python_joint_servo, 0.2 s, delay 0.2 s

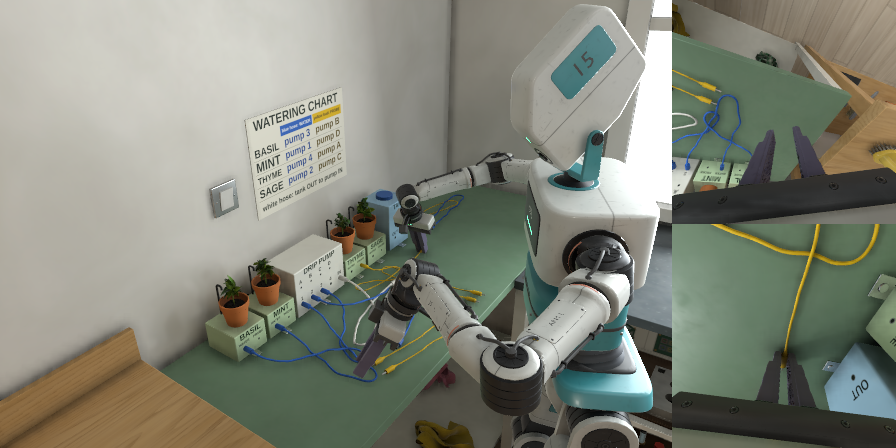R joints 51 66 -65 85 58 -94 132, 408 -545 16, -16 -37 -91, 92 -40 0, 11. L joints 82 58 -85 123 59 -80 67, 497 231 155, 47 0 -88, 1 100 1, 31. Torso joints 400. Base. Camera 329 1154 955, 19 -88 -44, -98 -19 -6
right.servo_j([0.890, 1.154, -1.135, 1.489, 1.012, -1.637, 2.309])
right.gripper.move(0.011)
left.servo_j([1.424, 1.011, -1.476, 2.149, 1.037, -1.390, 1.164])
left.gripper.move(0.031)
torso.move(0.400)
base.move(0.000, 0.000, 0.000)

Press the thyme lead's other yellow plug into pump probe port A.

right.servo_j([0.925, 1.155, -1.121, 1.543, 1.009, -1.693, 2.296])
right.gripper.move(0.000)
left.servo_j([1.424, 1.011, -1.476, 2.148, 1.038, -1.389, 1.163])
